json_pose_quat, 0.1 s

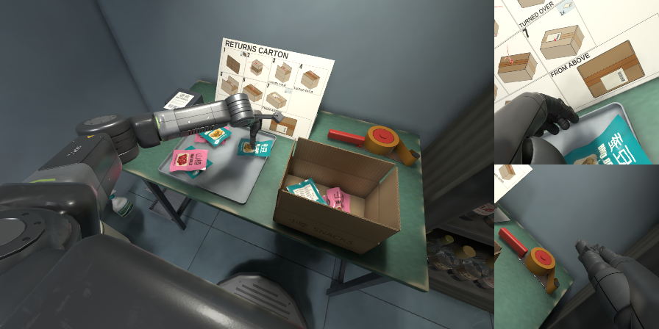R 427 -362 1041, 27 7 -96, 93 25 28, 30, tips 56 104 75, 27 144 97, 4 154 102, -17 145 98, -40 123 85. L 575 208 837, 1 -7 -100, -99 -17 0, 82, tips 15 2 124, 21 -95 126, 4 -95 125, -13 -96 122, -28 -96 107. Base. Head 22 53. Camera 71 27 1401, 54 23 -81, 38 -92 -1
{"right": {"position": [0.427, -0.362, 1.041], "rotation": [0.086, 0.602, 0.786, 0.113], "gripper": 0.030, "thumb": [0.056, 0.104, 0.075], "index": [0.027, 0.144, 0.097], "middle": [0.004, 0.154, 0.102], "ring": [-0.017, 0.145, 0.098], "little": [-0.040, 0.123, 0.085]}, "left": {"position": [0.575, 0.208, 0.837], "rotation": [0.023, 0.765, -0.643, 0.025], "gripper": 0.082, "thumb": [0.015, 0.002, 0.124], "index": [0.021, -0.095, 0.126], "middle": [0.004, -0.095, 0.125], "ring": [-0.013, -0.096, 0.122], "little": [-0.028, -0.096, 0.107]}, "base": [0.000, 0.000, 0.000], "head": [0.392, 0.924]}

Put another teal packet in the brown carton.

{"right": {"ring": [-0.017, 0.145, 0.097]}, "left": {"position": [0.575, 0.208, 0.815]}, "head": [0.391, 0.924]}
